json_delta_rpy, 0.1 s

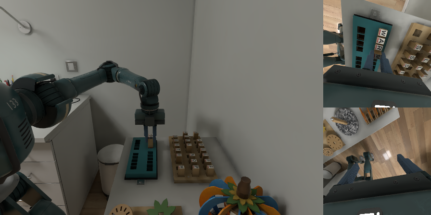R 373 -361 290, 0 0 -100, 0 -100 0, 110. L 382 349 47, 1 -1 -100, 97 26 1, 19. Base. Camera 564 -266 432, -20 91 -36, 97 22 1

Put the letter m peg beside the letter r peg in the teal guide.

{"left": {"position": {"x": 0.0, "y": 0.1, "z": -2.4}, "grip": 0.09}}
